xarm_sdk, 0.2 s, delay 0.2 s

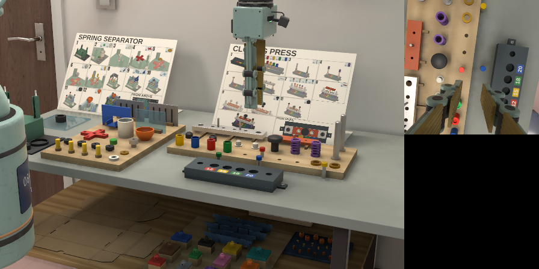R 722 122 195, 1 -1 -100, -52 -85 0, 36. Base. Camera 387 -1381 579, 12 94 -30, 99 -13 0
arm.set_servo_cartesian([721.6, 121.7, 195.1, 179.9, -0.8, -31.3])
arm.set_gripper_position(173)
base.move(0.0, 0.0, 0.0)

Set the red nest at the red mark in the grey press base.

arm.set_servo_cartesian([657.4, 183.4, 144.4, 180.0, 0.1, -31.3])
base.move(0.0, -0.1, 0.0)
